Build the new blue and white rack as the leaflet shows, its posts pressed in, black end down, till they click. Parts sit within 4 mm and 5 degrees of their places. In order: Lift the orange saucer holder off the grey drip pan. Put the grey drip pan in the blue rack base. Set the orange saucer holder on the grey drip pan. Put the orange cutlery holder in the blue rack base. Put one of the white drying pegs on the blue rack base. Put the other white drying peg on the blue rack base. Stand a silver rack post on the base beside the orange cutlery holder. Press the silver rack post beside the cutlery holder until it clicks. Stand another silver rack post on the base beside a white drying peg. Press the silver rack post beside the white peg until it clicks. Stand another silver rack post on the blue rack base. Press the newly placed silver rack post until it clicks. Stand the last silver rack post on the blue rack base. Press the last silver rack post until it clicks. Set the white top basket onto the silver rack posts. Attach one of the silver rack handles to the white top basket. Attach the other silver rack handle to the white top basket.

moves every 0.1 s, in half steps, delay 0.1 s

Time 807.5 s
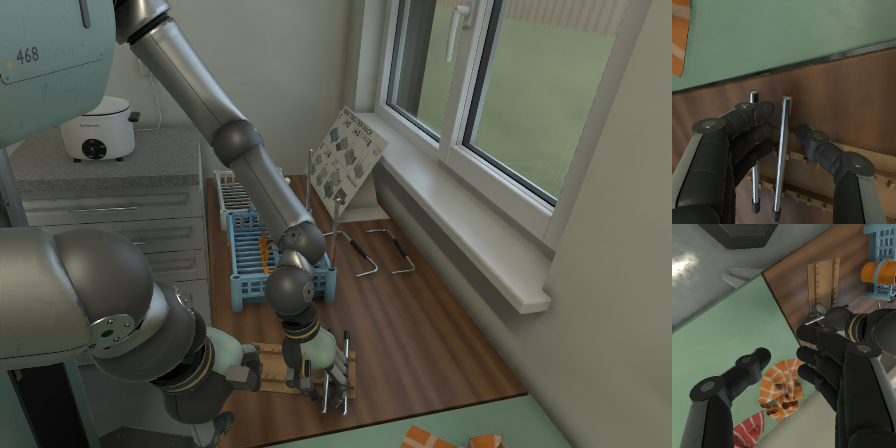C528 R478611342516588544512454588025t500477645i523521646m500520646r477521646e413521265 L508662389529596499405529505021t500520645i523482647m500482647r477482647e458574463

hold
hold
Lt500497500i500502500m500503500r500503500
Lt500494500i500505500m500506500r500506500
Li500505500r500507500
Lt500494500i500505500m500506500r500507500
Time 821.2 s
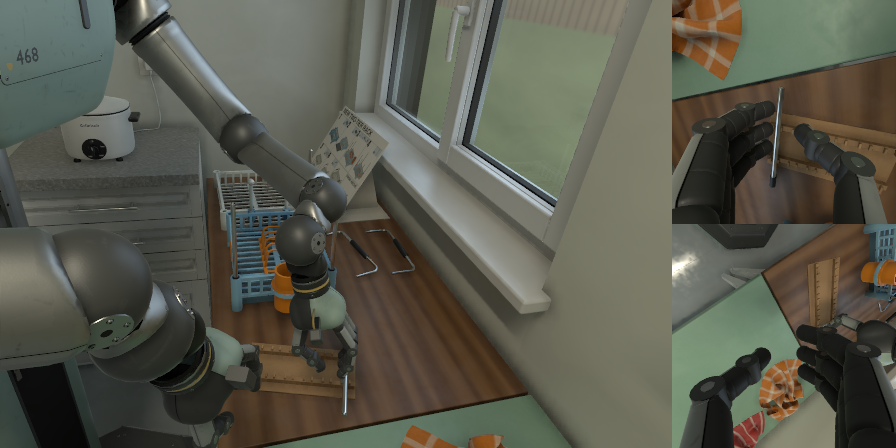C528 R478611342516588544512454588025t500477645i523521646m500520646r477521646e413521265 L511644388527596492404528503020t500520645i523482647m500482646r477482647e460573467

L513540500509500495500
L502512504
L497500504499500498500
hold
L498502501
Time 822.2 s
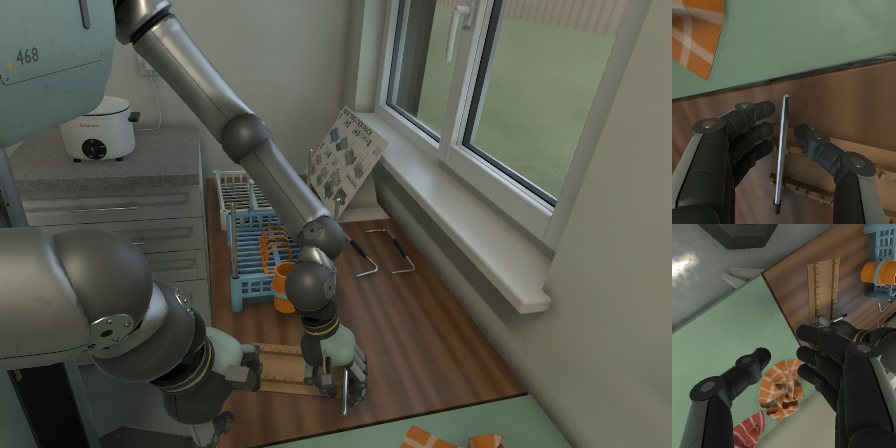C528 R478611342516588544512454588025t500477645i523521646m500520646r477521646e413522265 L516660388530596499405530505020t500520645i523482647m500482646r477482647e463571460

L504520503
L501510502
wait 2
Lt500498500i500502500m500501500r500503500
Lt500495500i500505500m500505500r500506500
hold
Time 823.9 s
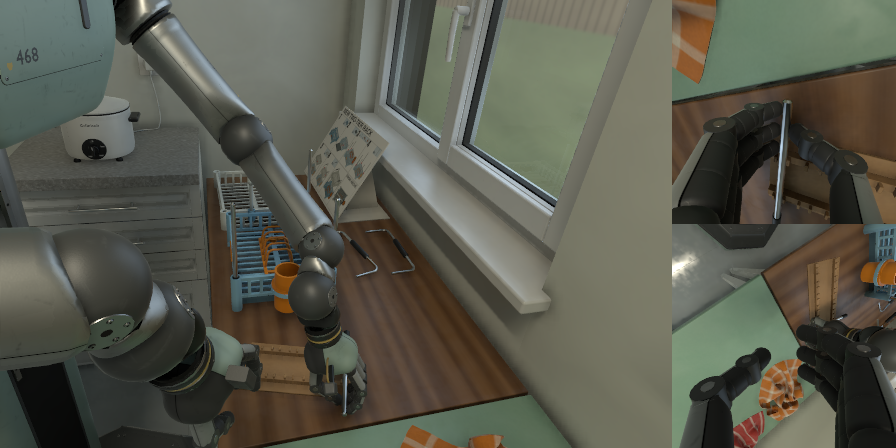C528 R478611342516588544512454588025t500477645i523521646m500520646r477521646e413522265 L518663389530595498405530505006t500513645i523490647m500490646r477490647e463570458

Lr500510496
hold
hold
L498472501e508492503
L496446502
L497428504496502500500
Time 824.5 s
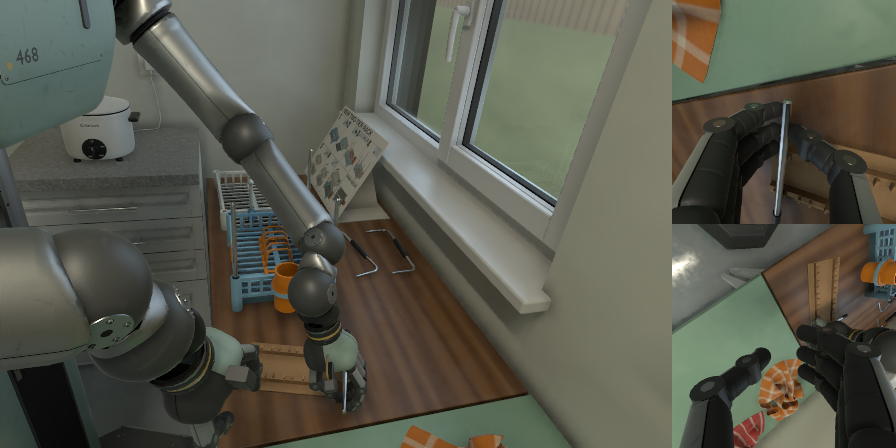C528 R478611342516588544512454588025t500477645i523521646m500520646r477521646e413521265 L517660388530595498405530505005t500512645i523490646m500490646r477490647e463570459

L495426507488502499500
L489432513480504492500
L478444523473506487500
L467450528469508484500
L458450531468510485500e473488622
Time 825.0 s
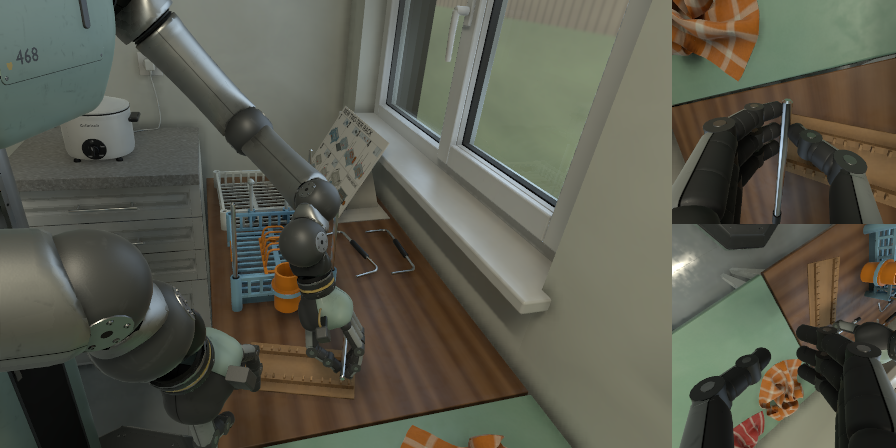C528 R478611342516588544512454588025t500477645i523521646m500520646r477521646e413521265 L514643391535592481407537503005t500512645i523490646m500490646r477490647e461571475

L450444533468514490500
L448434534467518497500
L450422533469518505500
L454414533470518511500e480458583
L458412531472518515500e489452571
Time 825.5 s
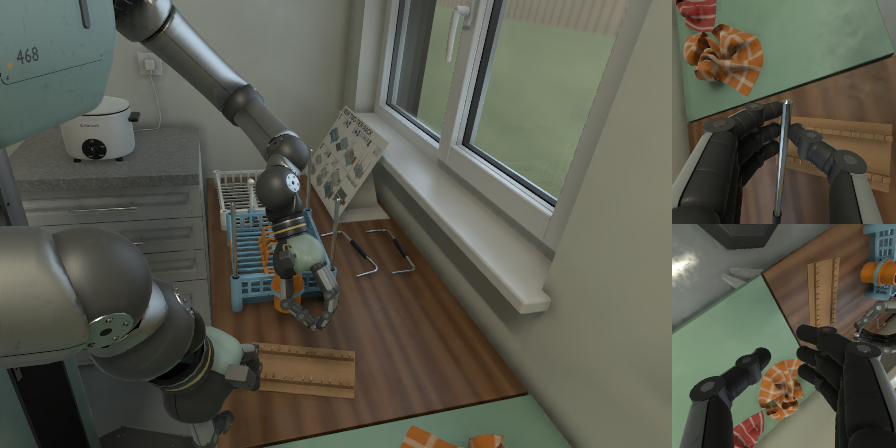C528 R478611342516588544512454588025t500477645i523521646m500520646r477521646e413521265 L501625399533580451409540504005t500512645i523490646m500490646r477490647e452566506

L463410528471518517500e492450563
L465408525473518521500
L467406524472516524500
L467404524471514522500
L467404524473512521500
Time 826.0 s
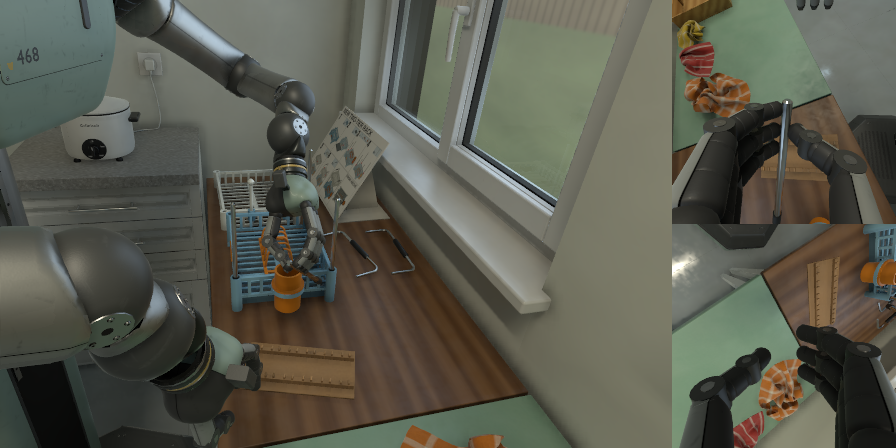C528 R478611342516588544512454588025t500477645i523521646m500520646r477521646e413522265 L491600406511568428404525509005t500512645i523490646m500490646r477490647e449553523

L470416520475510517500
L473434518479508511500
L483462511
L493486504496502502500
hold
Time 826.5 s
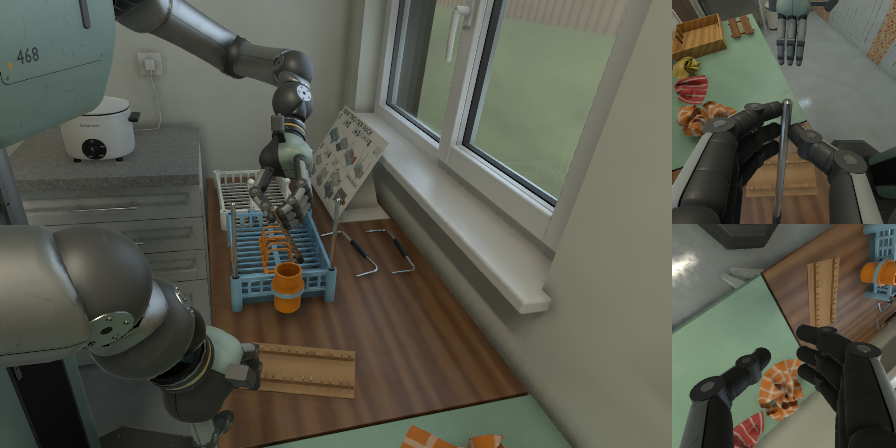C528 R478611342516588544512454588025t500477645i523521646m500520646r477521646e413522265 L484583410499556417402517513005t500512645i523490646m500490646r477490647e444545532

hold
hold
hold
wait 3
B500503502
B499511510
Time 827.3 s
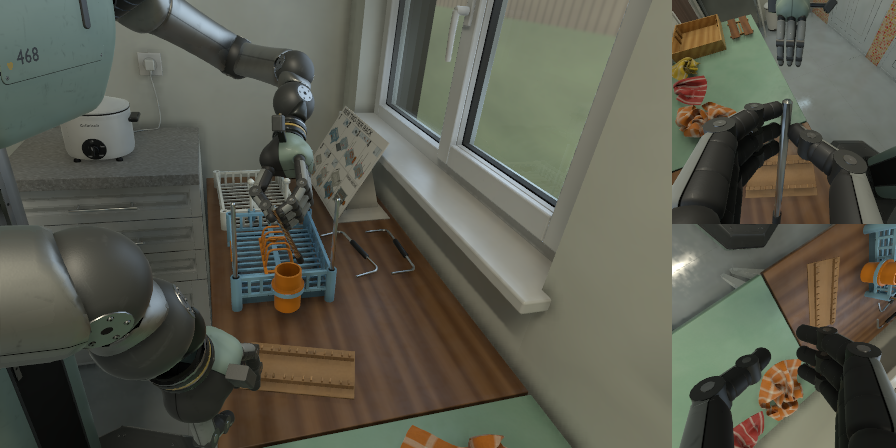C528 R478611342516588544512454588025t500477645i523521646m500520646r477521646e413522265 L485583409498556417402516513005t500512645i523490646m500490646r477490647e444545532

B497522520
B495534531
B494545540
B493554548
B492559553
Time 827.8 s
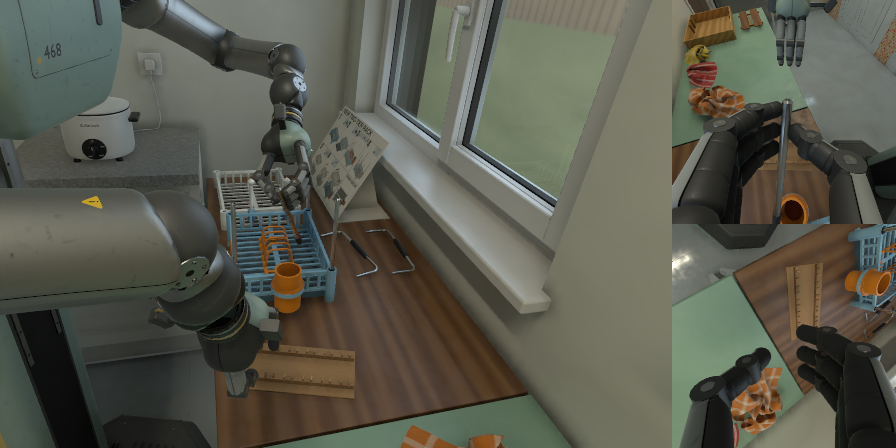C528 R483611364512588546505453588025t500477645i523521646m500520646r477521646e425522282 L484583431506556417401516504005t500512645i523490646m500490646r477490647e432544551

B490563558
B490563559
B490563559
B490561556
L497500499 B491556551
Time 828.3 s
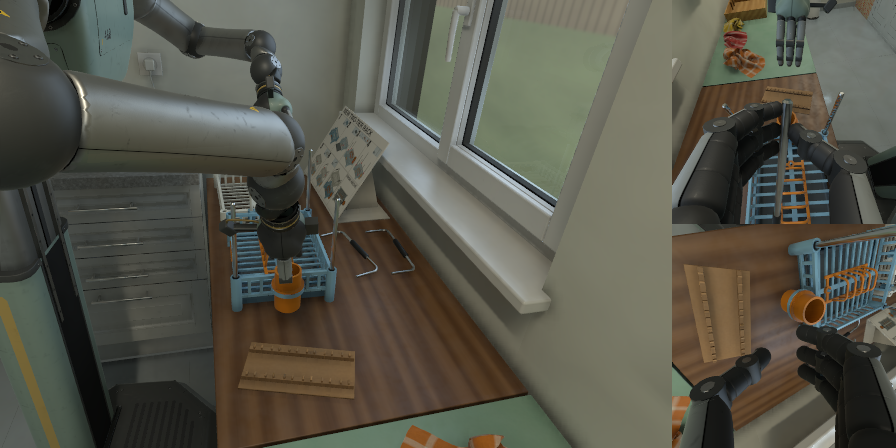C528 R488611421502588547486454587025t500477645i523521646m500520646r477521646e448521328 L474583488523556420403516483005t500512645i523490646m500490646r477490647e399545593

B493549545
B495540537
B496529527
B498518517
hold
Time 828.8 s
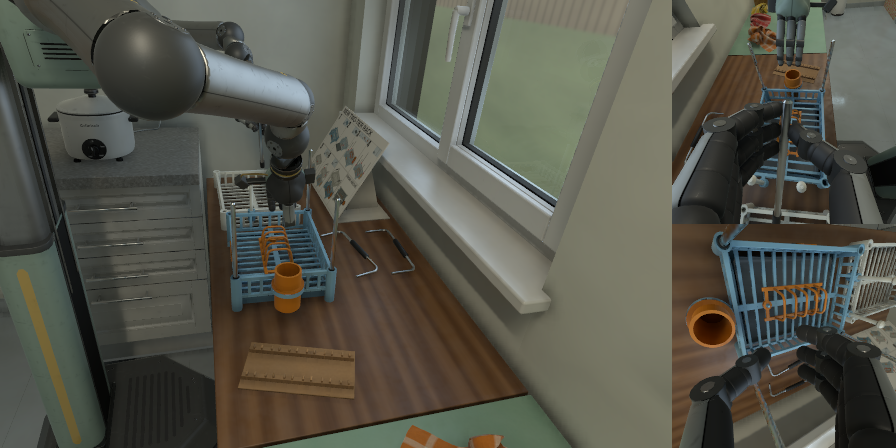C528 R482610464495588546472454584025t500477645i523521646m500520646r477521646e458521365 L458584527535555424407516468005t500512645i523490646m500490646r477490647e369545618

hold
hold
hold
hold
hold
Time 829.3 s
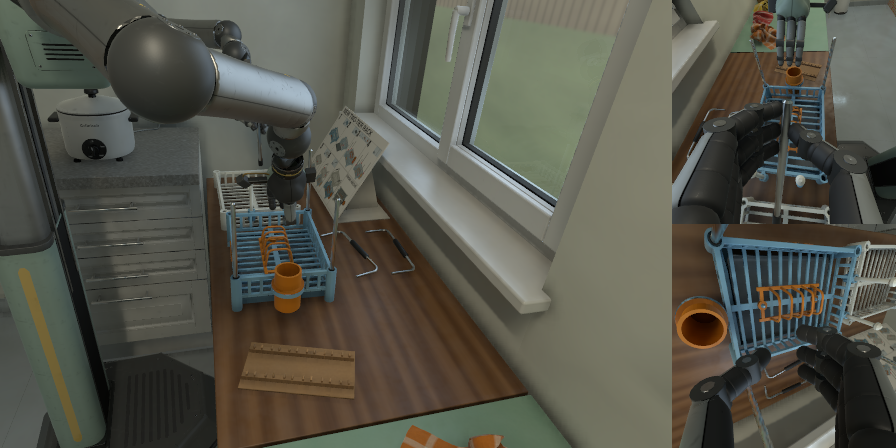C528 R483611465494588547471453584025t500477645i523521646m500520646r477521646e459522367 L458583528536556425407516467005t500512645i523490646m500490646r477490647e366545619

hold
hold
hold
L496500497
L479510499491504500500
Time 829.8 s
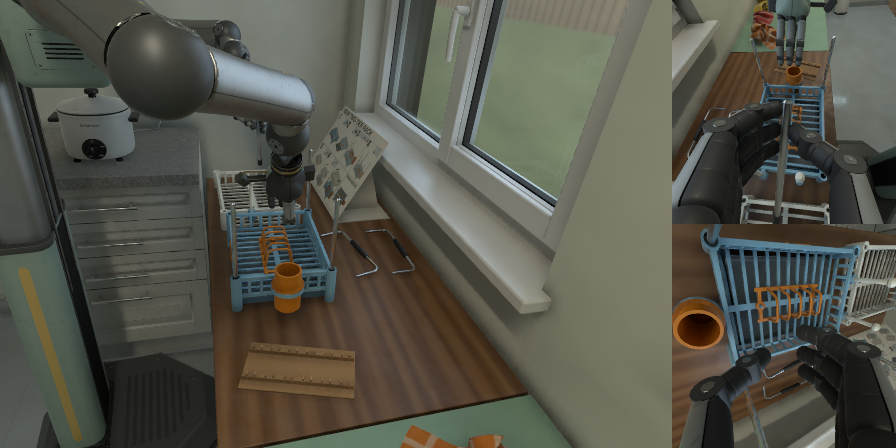C528 R482611466494588547471454584025t500477645i523521646m500520646r477521646e459522367 L457583529536556425407516467005t500512645i523490646m500490646r477490647e366545619

L462520501482508500500
L452526503473510500500
L450522503468512499500
L454516503468514499500
L460512501467516501500
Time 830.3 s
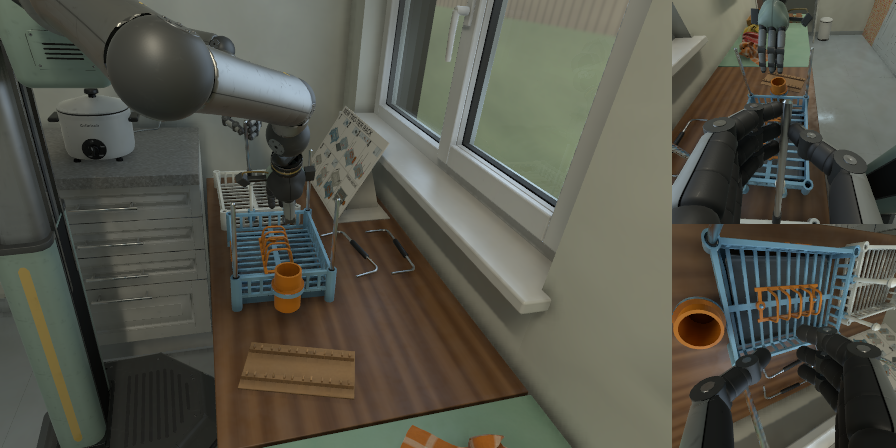C528 R482611466494588547471454584025t500477645i523521646m500520646r477521646e459522367 L448588529530541414405510472005t500512645i523490646m500490646r477490647e357545619

L469510496467516501500
L474512493467514501500
L478520491467514501500
L481530490469514500500
L489542492477512499500
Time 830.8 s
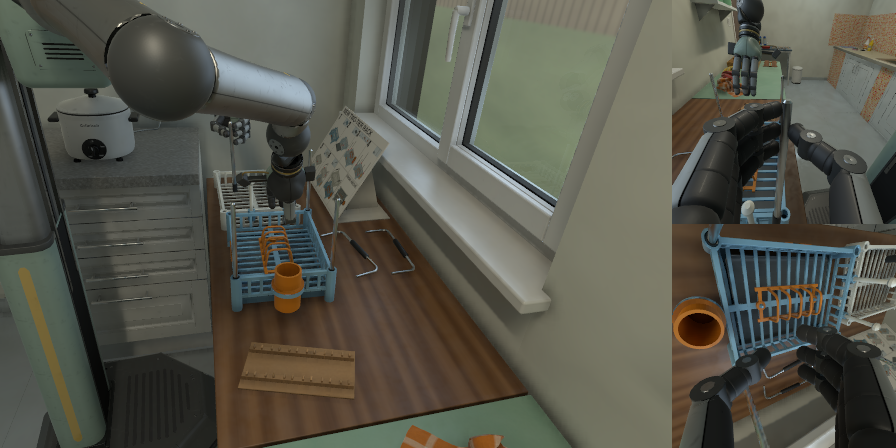C528 R482611466494588547471454584025t500477645i523521646m500520646r477521646e459522367 L440592528517512402401502483005t500512645i523490646m500490646r477490647e357551616

L493546495487508500500
L496530497494504501500
L497510499
hold
hold
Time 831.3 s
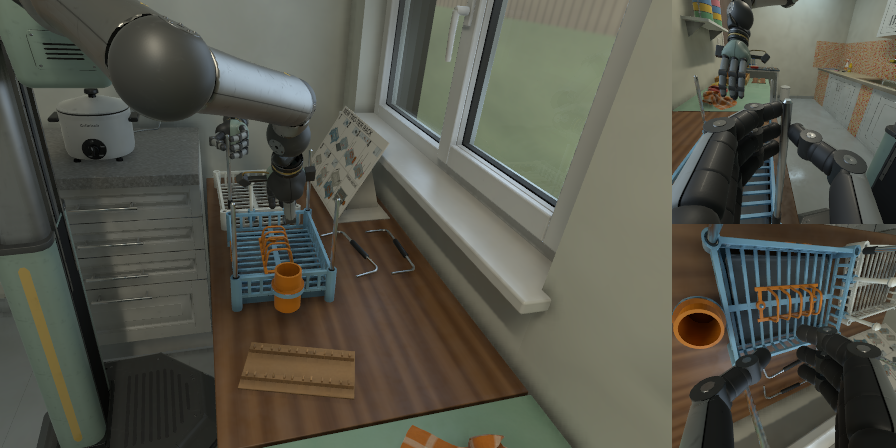C528 R483611466494588547471454584025t500477645i523521646m500520646r477521646e459522367 L439600527511500401401500489005t500512645i523490646m500490646r477490647e364557612

L496508497502500499500
L496516497504500498500
L497516499
L497512499
L497512499
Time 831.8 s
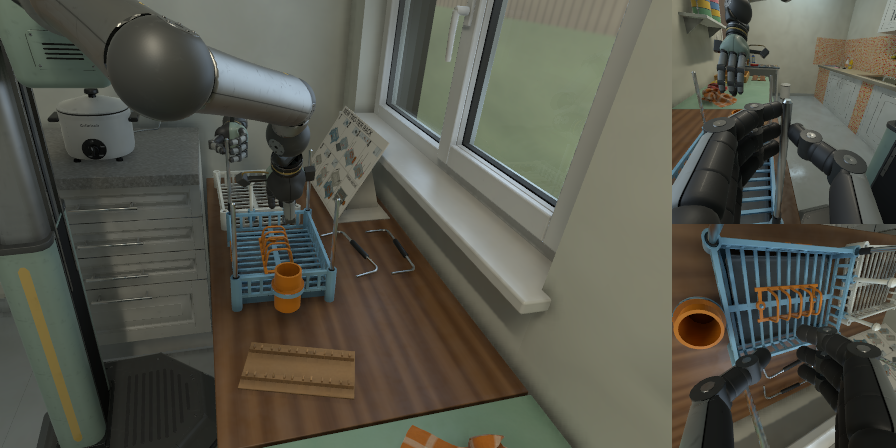C528 R482611466494588547471454584025t500477645i523521646m500520646r477521646e459522367 L438603526511501401401501489005t500512645i523490646m500490646r477490647e365558612

L497516499
L497522499t500486494m500508497
L497528499
L498522501
L497512499
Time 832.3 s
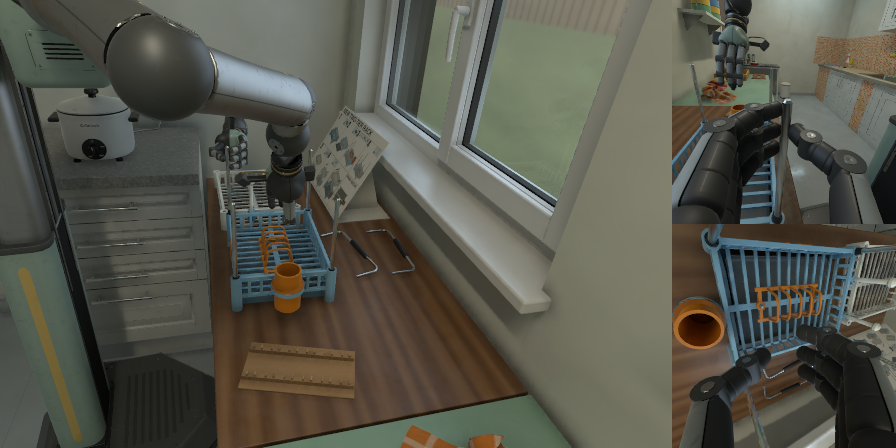C528 R482611466494588547471454584025t500477645i523521646m500520646r477521646e459522367 L438608526511501401401501489005t500512645i523490646m500490646r477490647e367559610

L497504499502500499500
hold
hold
Lt500493497i500504498m500504498r500505498
Lt500499500i500501500m500501500r500501500
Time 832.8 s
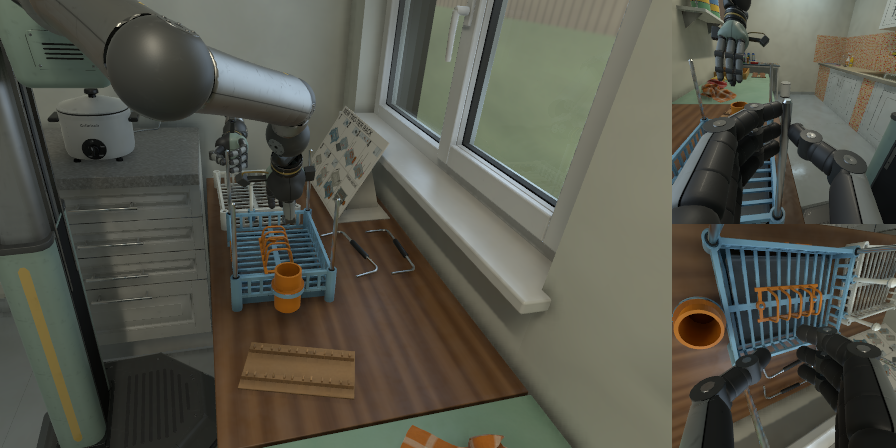C528 R482611465494588547471454584025t500477645i523521646m500520646r477521646e459522367 L438610526511502401401501489005t500513645i523490646m500490646r477490647e368560610

Lt500501500i500499500m500499500r500499500
Lm500499500
Lt500501500i500499500m500499500r500499500
Li500499500m500499500r500499500
Lt500505500i500495500m500495500r500495500
Lt500507499i500494500m500494500r500493499
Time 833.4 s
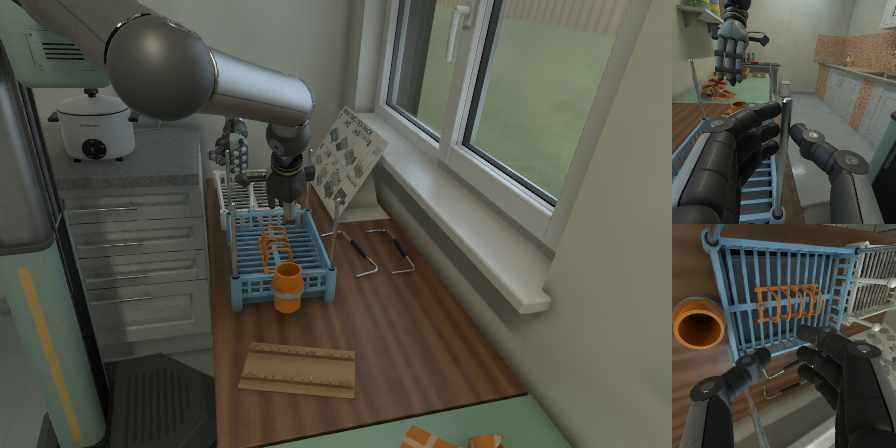C528 R482611466494588547471454584025t500477645i523521646m500520646r477521646e459522367 L438610526511502401401501489009t500515645i523488647m500488647r477488648e368560610

Lt500506500
Lt500502500
hold
hold
L497480499
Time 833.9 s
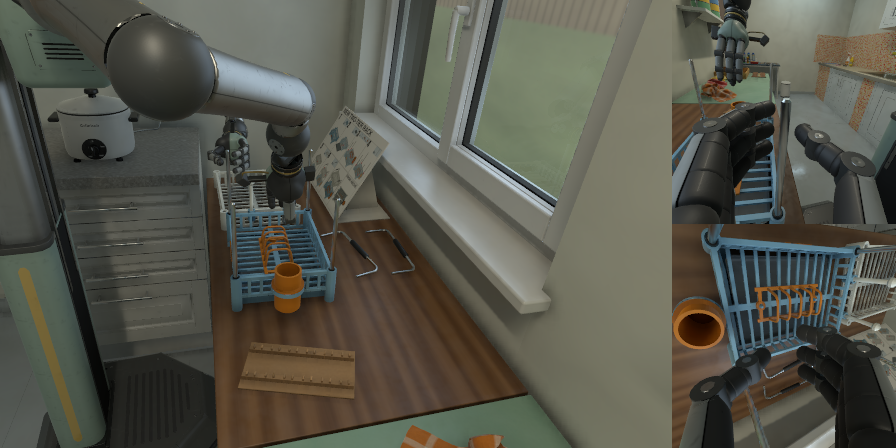C528 R482611466494588547471454584025t500477645i523521646m500520646r477521646e459522367 L438610526511502401401501489020t500520645i523482647m500482647r477482647e367560610

L497446499498500501500
L497422499
L495416498
L496434497
L497466499e496488509
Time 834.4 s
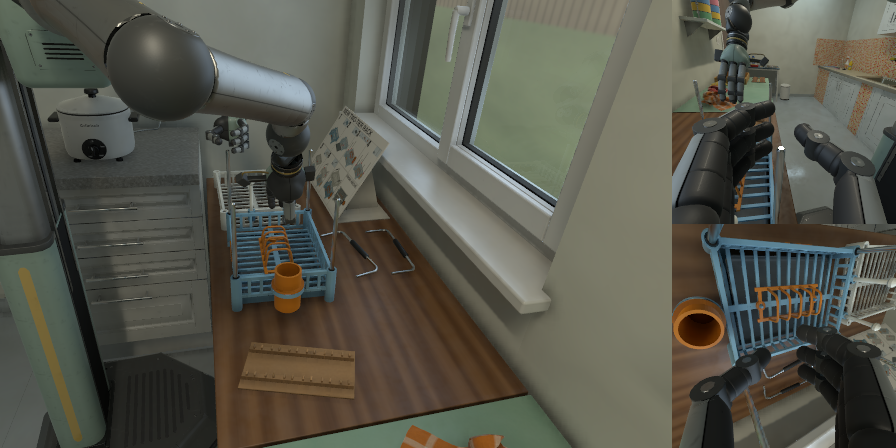C528 R482611466494588547471454584025t500477645i523521646m500520646r477521646e459522367 L438594526511502401401500489020t500520645i523482647m500482647r477482647e362556613

L497492499497500499500e505494504
Le504500500
hold
L488498486
L470500464
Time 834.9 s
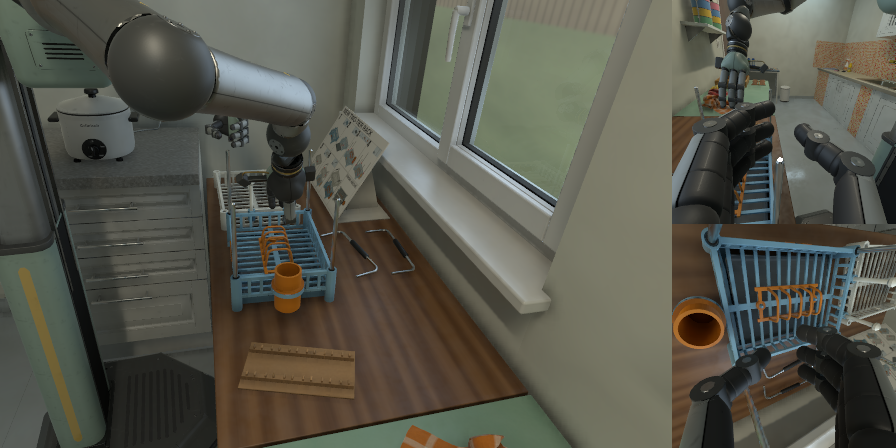C528 R483611466494588547471454584025t500477645i523521646m500520646r477521646e459522367 L438592526511501401401501489020t500520645i523482647m500482647r477482647e361554614

L456502446
L453500441
L464504453
L482510478
L495512496
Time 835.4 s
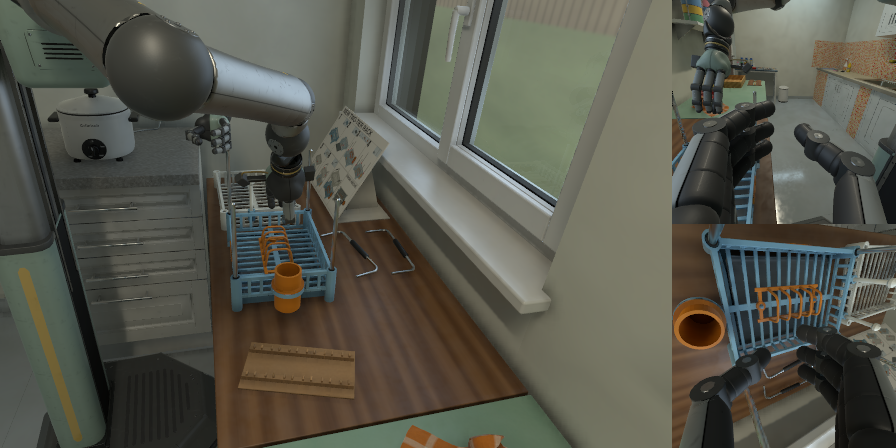C528 R482611465494588547471454584025t500477645i523521646m500520646r477521646e459522367 L428593513511500401401501489020t500520645i523482647m500482647r477482647e355556612

L501510502
L498508501
Lr500501500
L496506502499500503500
hold
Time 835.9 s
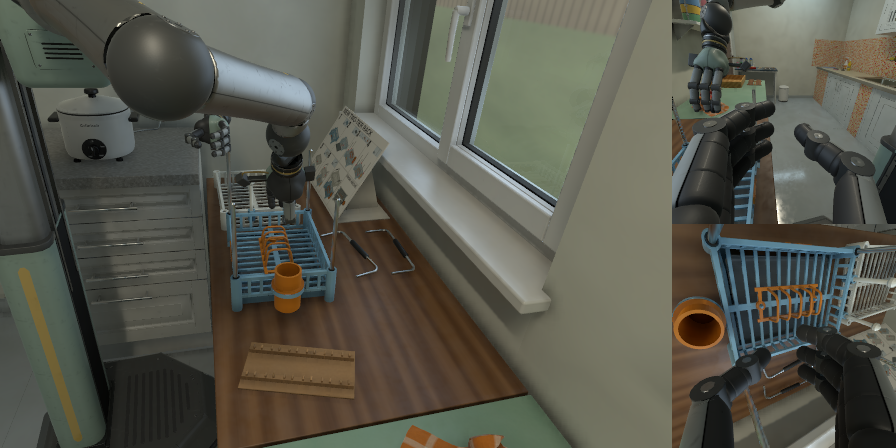C528 R482611465494588547471454584025t500477645i523521646m500520646r477521646e459522367 L428594513511501401401502489020t500520645i523482647m500482647r477482647e355557612

hold
L499512503
L496520502
L496526502
L495532503
Lr500499500
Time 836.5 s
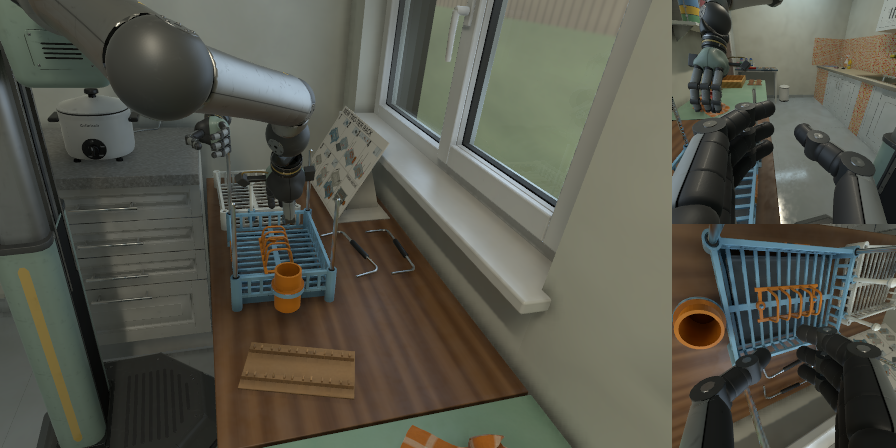C528 R482611465494588547471454584025t500477645i523521646m500520646r477521646e459522367 L428595513511501401401504489020t500520645i523482647m500482647r477483647e356558611

hold
L497518504
L498508505
L498502505
L497500504
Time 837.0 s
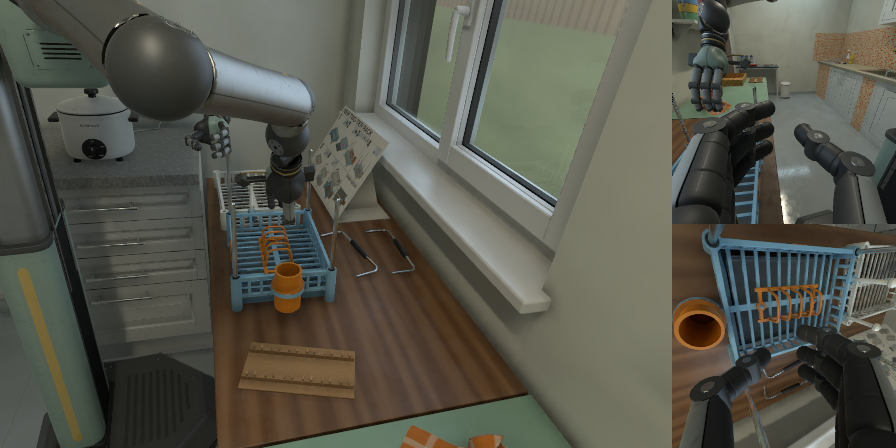C528 R482611465494588547471454584025t500477645i523521646m500520646r477521646e459522367 L428595513511503401401505489020t500520645i523482647m500482647r477482647e356557612

hold
L496502502r500499500
hold
hold
L499514503
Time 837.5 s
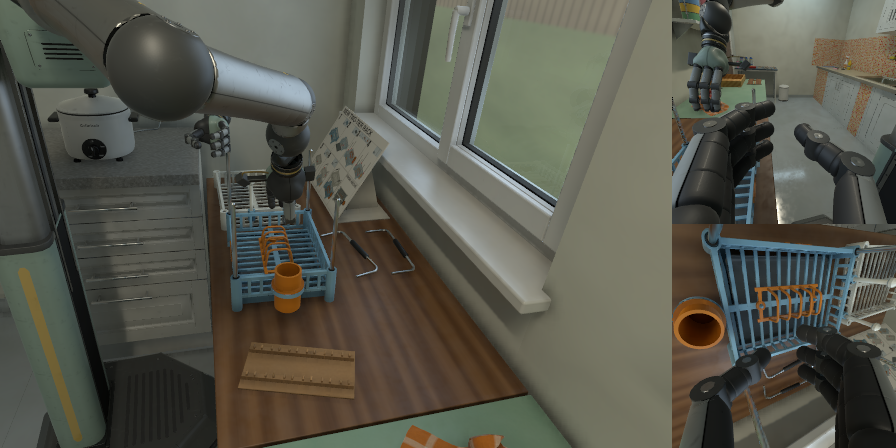C528 R482611466494588547471454584025t500477645i523521646m500520646r477521646e459522367 L428594513511501401401502489020t500520645i523482647m500482647r477482646e355557612

L499526503r500499500
L499534503
L497540504
L497540504
L498536505r500498501
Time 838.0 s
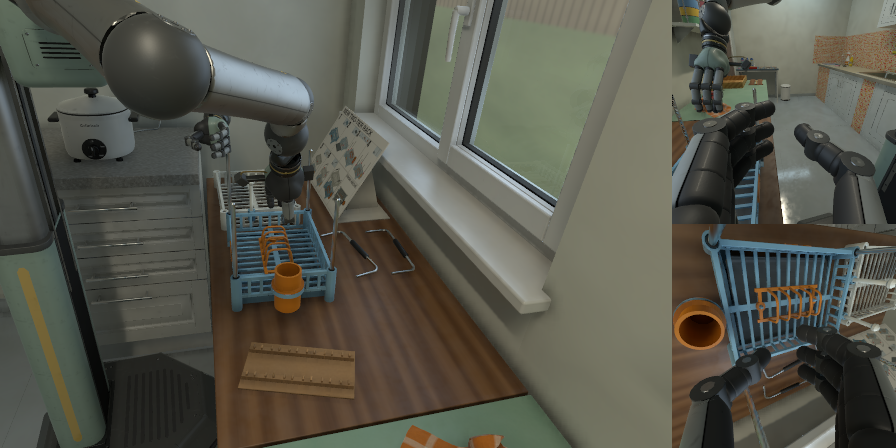C528 R482610465495588547471454584025t500477645i523521646m500520646r477521646e459521367 L428595513511502401401507489020t500520645i523482647m500482647r477483646e356558611

L498522505
L498510505
L500502504
L498498505
L497500504r500499500
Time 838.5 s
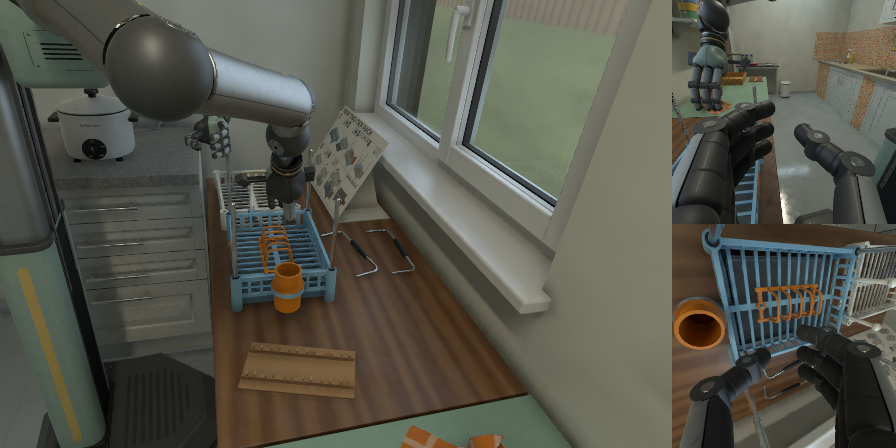C528 R482611465494588547471454584025t500477645i523521646m500520646r477521646e459522367 L428595513511504401401505489020t500520645i523482647m500482647r477482647e355557612

hold
hold
Lr500500499
L499502503r500500499
L499490503
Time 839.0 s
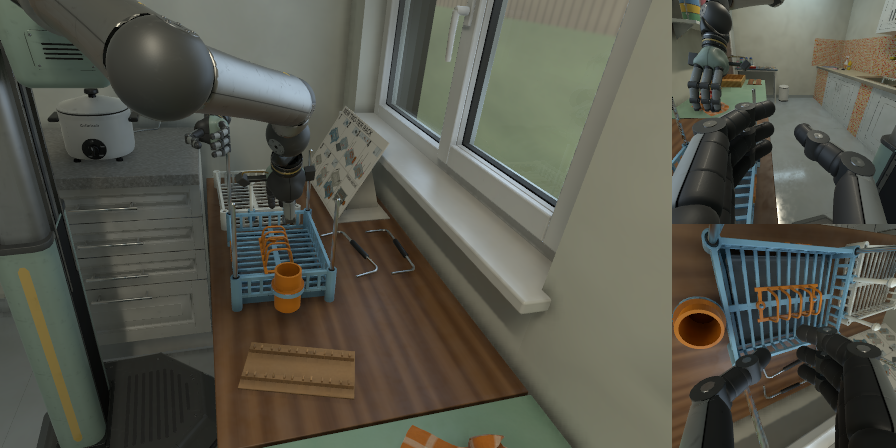C528 R482611465494588547471454584025t500477645i523521646m500520646r477521646e459522367 L428594513511501401401502489020t500520645i523482647m500482647r477481647e355558611

L501482506
L516490526
L531504547
L541504558
L541500553
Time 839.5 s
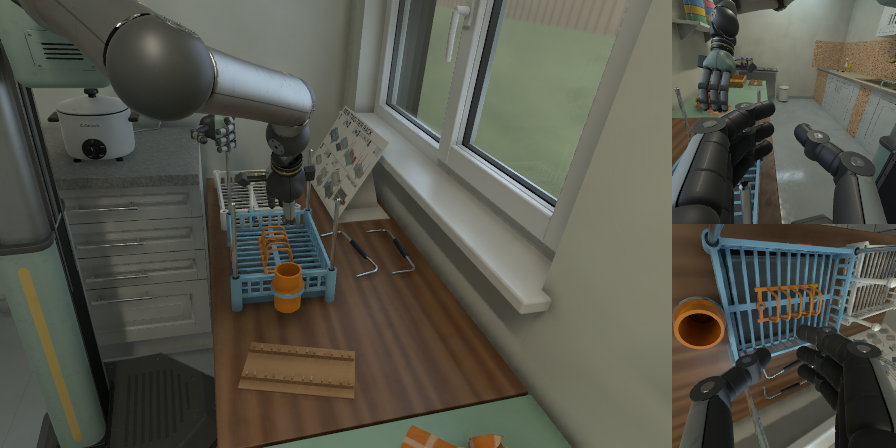C528 R482611465494588547471454584025t500477645i523521646m500520646r477521646e459522367 L432593519511500401401500489020t500520645i523482647m500482647r477482646e357556613

L525528535
L506562511
L496580497
L498576496
L497548499
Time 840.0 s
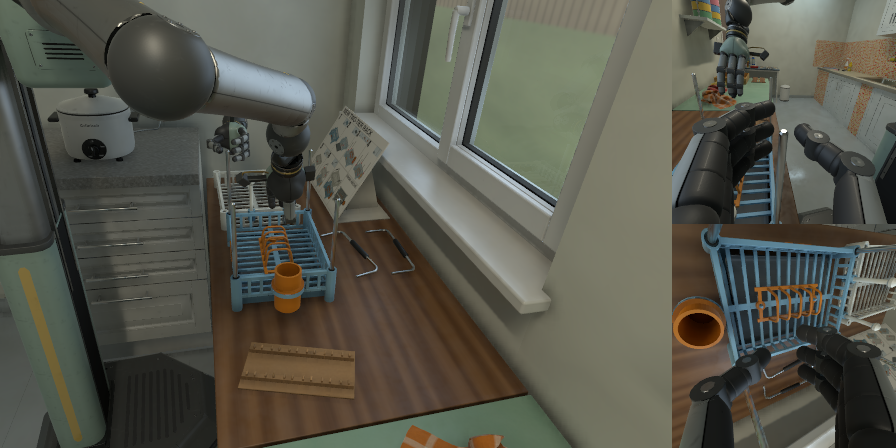C528 R482611466494588547471454584025t500477645i523521646m500520646r477521646e459521367 L438604526511500401401500489020t500520645i523482647m500482647r477481646e365559611

hold
hold
Lt500498500i500503500m500502500r500501501
L497500499t500495500i500506500m500505500r500504501
Lt500495500m500505500r500504500
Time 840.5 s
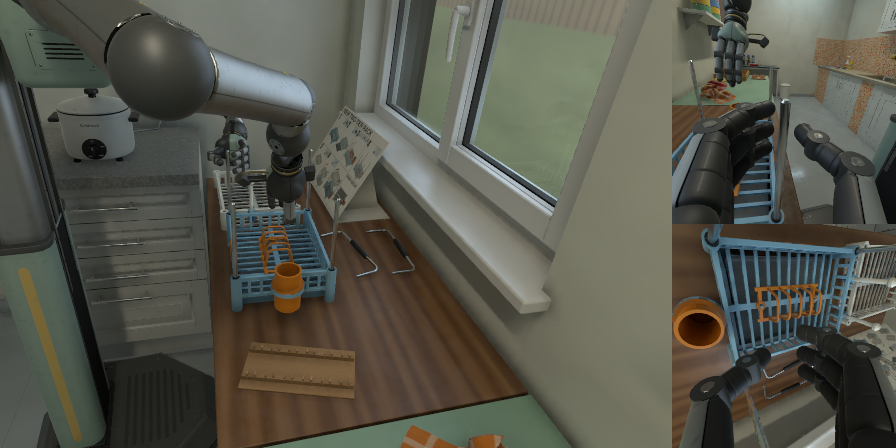C528 R482611466494588547471454584025t500477645i523521646m500520646r477521646e459521367 L438610526511500401401500489019t500519645i523483647m500482647r477481646e368561609

Lt500495500i500506500m500505500r500506500
Lt500495500i500506500m500505500r500506500
Lt500495500i500501500m500505500r500505500
Lt500495500m500506500r500506500
Lt500500499i500500499m500500499r500503500
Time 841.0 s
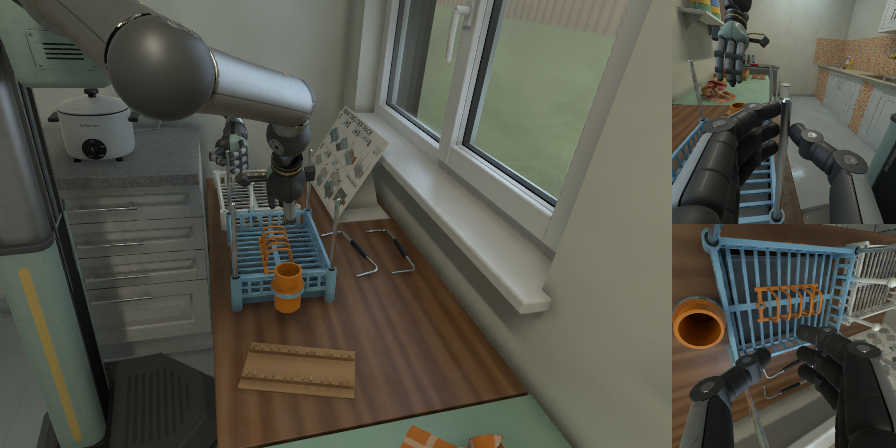C528 R482611466494588547471454584025t500477645i523521646m500520646r477521646e459522367 L438610526511500401401500489007t500514645i523489648m500489647r477488647e368561609

Lt500495497i500506498m500504498r500503498
Lt500490495i500509497m500506497r500505497
Lt500486494i500510497m500508497r500507497
L497492499m500508497r500507497
L496488500
L498488501
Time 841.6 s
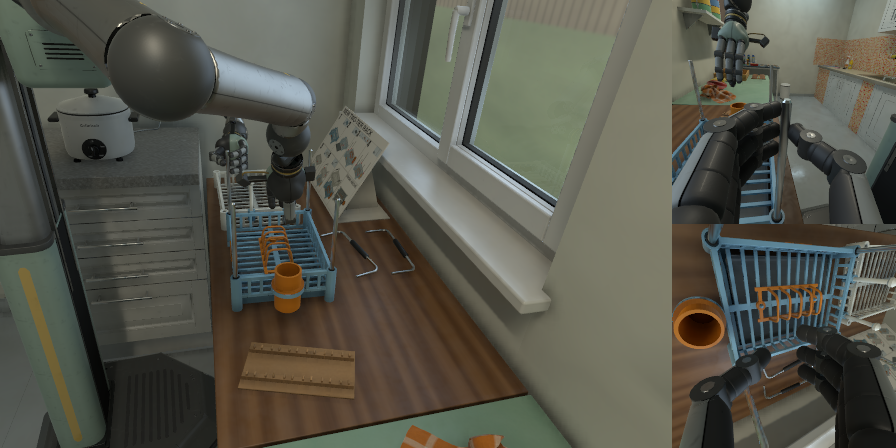C528 R482611465494588547471454584025t500477645i523521646m500520646r477521646e459522367 L438610526511500401401500489005t500512645i523490647m500489647r477489647e368561609

hold
hold
L497496499
L497498499
L497502499
L497508499t500491496i500506498m500506498r500505498
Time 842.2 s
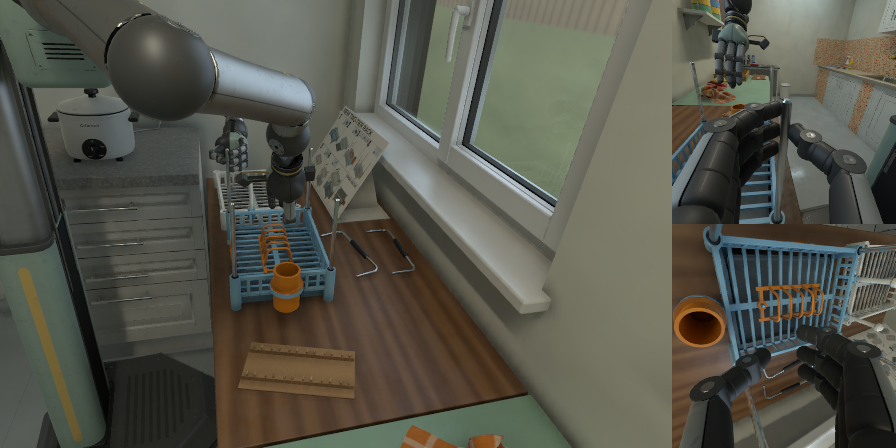C528 R482611466494588547471454584025t500477645i523521646m500520646r477521646e459521367 L438609526511500401401500489005t500512645i523490647m500490647r477490646e367561609

Lt500497499i500502500m500502500r500502500
Lt500501500i500499500m500499500r500499500
hold
Li500499500m500499500r500499500
Lt500500499i500498500m500498500r500498500
Lt500503500i500497500m500496500r500496500
Lt500506500i500493500m500493500r500494500
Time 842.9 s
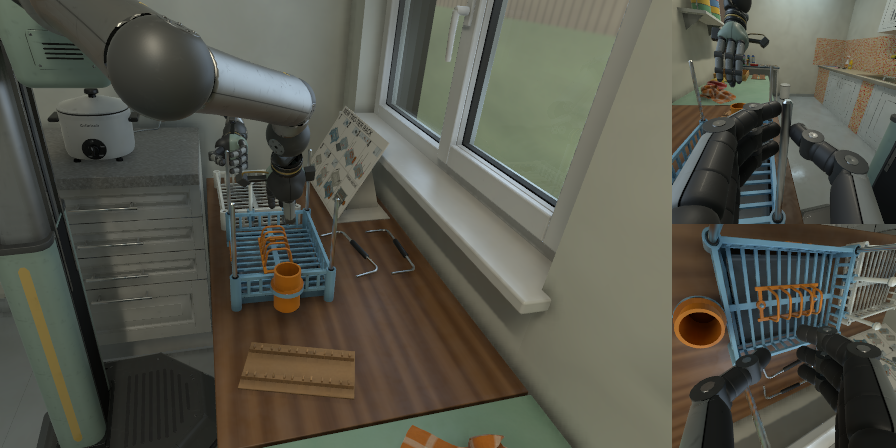C528 R482611466494588547471454584025t500477645i523521646m500520646r477521646e459522367 L438610526511500401401500489009t500515645i523488647m500488647r477488647e368561609

Lt500507500
Lt500504500i500496499m500496500r500496500
Lt500501500
hold
hold
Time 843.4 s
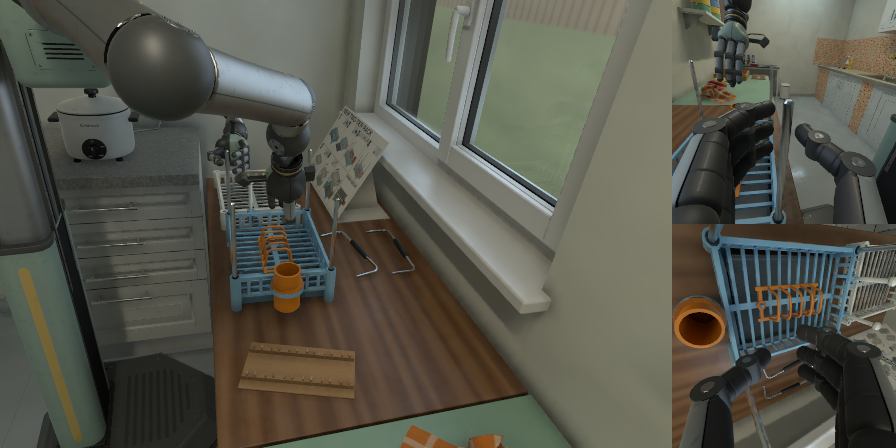C528 R482611466494588547471454584025t500477645i523521646m500520646r477521646e459522367 L438610526511500401401500489021t500520645i523482647m500482647r477482647e368561609

hold
R488494529497508508500 L494500528
R479488556494516519500 L490500555t500502500i500498500m500499500r500498500
R476474576492526531500 L490500575506504495500t500503500i500497500m500497500r500497500
R475460578490532541500 L489504582511508487500e530450532
R473452575491534548500 L485512589522510477500
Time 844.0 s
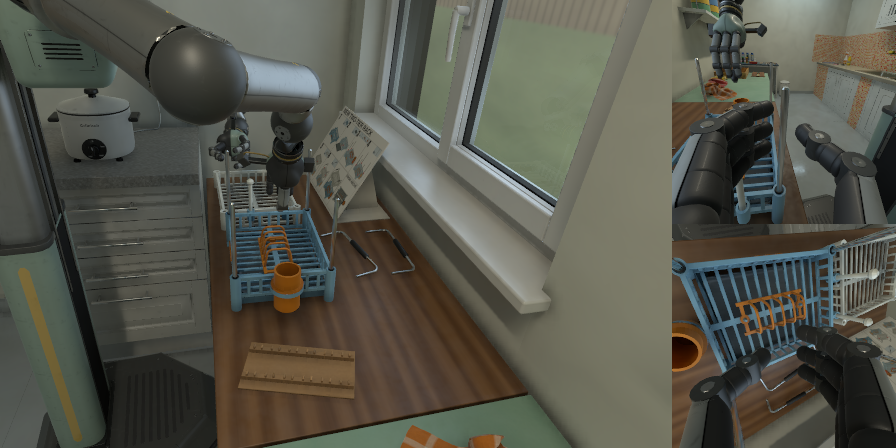C528 R479607477486588545492454588025t500477645i523521646m500520646r477521646e466524375 L437610538509503400400503491023t500521645i523480646m500480647r477480647e369557612

R475448569491536548500 L481522589529514469500
R476448567493534547500 L480524583532516466500
R476450571493532547500 L482524582534516466500
R478452575491530548500e533502568 L482526582534518466500
R480452583491528548500e529508573 L482524586535518468500
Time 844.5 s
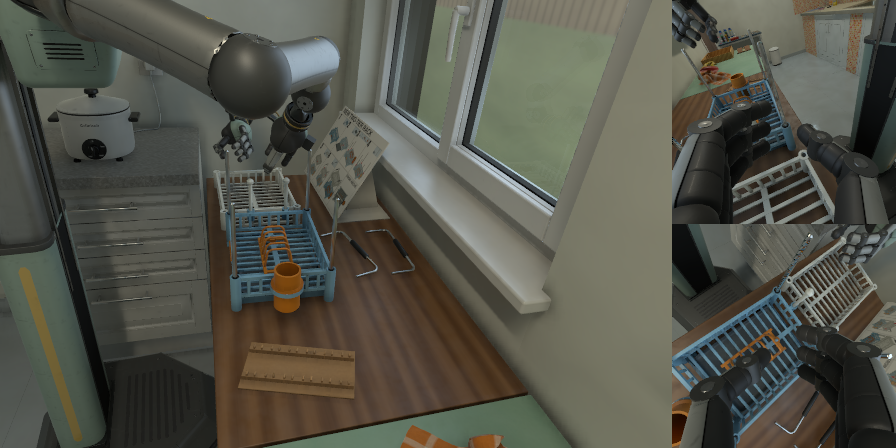C528 R472594498462580546538468587025t500477645i523521646m500520646r477521646e476527392 L432618562501528404406532508026t500523645i523479647m500479647r477479647e376542620

R481458589491524543500e526514581 L483520590534518469500
R476466593491518539500e525514591 L484518591534518469500
R479478599492508529500 L486518595534520469500
R480494600493496517500 L488516599534522471500
R484518594492484502500 L491514599533522472500
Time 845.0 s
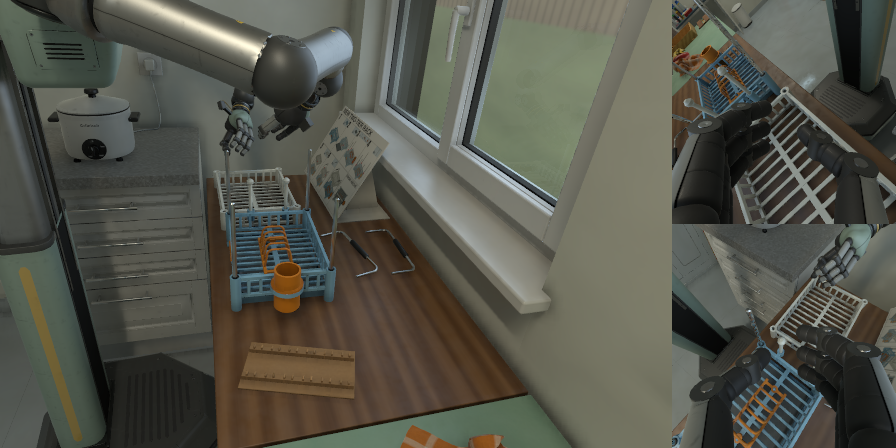C528 R467585523443567547558492581025t500477645i523521646m500520646r477521646e484529415 L429624588498556417422551536026t500523645i523479647m500479647r477479647e378531623

R486536586493474486500 L494514602533522472500
R488550567496468475500 L496516601534522471500
R489554548497466468500 L496518597534522471500
R490556532496466466500 L499524589534522471500
R490556523498466465500 L502530578534524471500
